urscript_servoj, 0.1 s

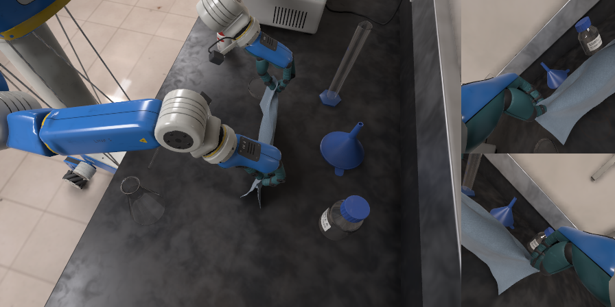R joints 52 32 -25 65 41 -58 8, 780 -200 140, 15 4 -99, 96 24 16, 0, tips 16 44 122, 21 56 124, 4 56 123. L joints 66 25 -58 75 24 -79 73, 724 37 140, 15 4 -99, -96 -24 -16, 0, tips 17 -42 123, 22 -57 125, 4 -55 124. Torso joints 721. Camera 813 -440 658, -19 44 -88, 91 41 1
servoj([0.8996, 0.5584, -0.4422, 1.1373, 0.7186, -1.0086, 0.1470]) # right
rq_move(255) # right
set_thumb([0.016, 0.044, 0.122]) # right
set_index([0.021, 0.056, 0.124]) # right
set_middle([0.004, 0.056, 0.123]) # right
servoj([1.1510, 0.4350, -1.0147, 1.3042, 0.4169, -1.3802, 1.2819]) # left
rq_move(255) # left
set_thumb([0.017, -0.042, 0.123]) # left
set_index([0.022, -0.057, 0.125]) # left
set_middle([0.004, -0.055, 0.124]) # left
set_torso([0.721])

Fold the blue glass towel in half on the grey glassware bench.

servoj([0.9836, 0.5061, -0.4412, 0.9786, 0.7274, -0.9264, 0.0900]) # right
set_thumb([0.017, 0.056, 0.117]) # right
set_index([0.020, 0.045, 0.120]) # right
set_middle([0.004, 0.055, 0.123]) # right
servoj([1.1858, 0.4157, -1.0080, 1.1937, 0.3993, -1.3051, 1.2441]) # left
set_thumb([0.017, -0.056, 0.117]) # left
set_index([0.021, -0.046, 0.121]) # left
set_middle([0.004, -0.050, 0.122]) # left
